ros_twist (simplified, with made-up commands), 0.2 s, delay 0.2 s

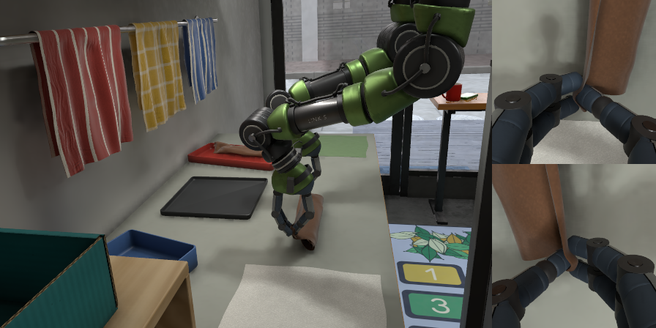R 379 -127 59, 7 -1 -100, 100 0 7, 0, tips 0 -10 146, 12 2 148, -12 2 147. L 375 128 59, 7 -1 -100, -100 -1 -7, 0, tips 0 10 146, 12 -2 147, -12 -1 147. Base. Camera 240 981 515, 24 -91 -33, -97 -24 -6

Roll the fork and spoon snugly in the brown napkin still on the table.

right_twist: {linear: {x: 0.006, y: 0.003, z: -0.031}, angular: {x: 0.01, y: -0.07, z: 0.00}}
right_gripper: {position: 0.000}
right_thumb: {thumb_x: 0.000, thumb_y: 0.000, thumb_z: 0.000}
right_index: {index_x: 0.000, index_y: 0.000, index_z: 0.000}
right_middle: {middle_x: 0.000, middle_y: 0.000, middle_z: 0.000}
left_twist: {linear: {x: 0.004, y: -0.001, z: -0.033}, angular: {x: -0.02, y: -0.07, z: 0.00}}
left_gripper: {position: 0.000}
left_thumb: {thumb_x: 0.000, thumb_y: 0.000, thumb_z: 0.000}
left_index: {index_x: 0.000, index_y: 0.000, index_z: 0.000}
left_middle: {middle_x: 0.000, middle_y: 0.000, middle_z: 0.000}
cmd_vel: {linear: {x: 0.000, y: 0.000}, angular: {z: 0.00}}
